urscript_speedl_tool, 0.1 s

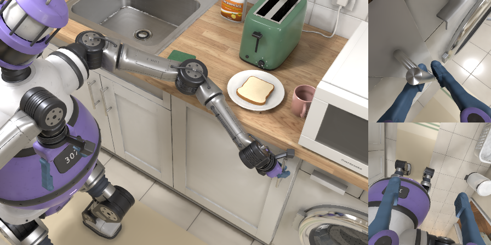R -278 842 579, 0 100 0, -56 0 -83, 100. L 348 1230 834, 62 76 22, 33 0 -94, 7. Camera 1985, 0 76 65, 100 0 0

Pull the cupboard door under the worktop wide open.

speedl(in_tool([0.000, 0.000, 0.000, 0.00, 0.00, 0.00]), a=5) # right
rq_move(0) # right
speedl(in_tool([0.000, 0.000, 0.000, 0.00, 0.00, 0.00]), a=5) # left
rq_move(254) # left
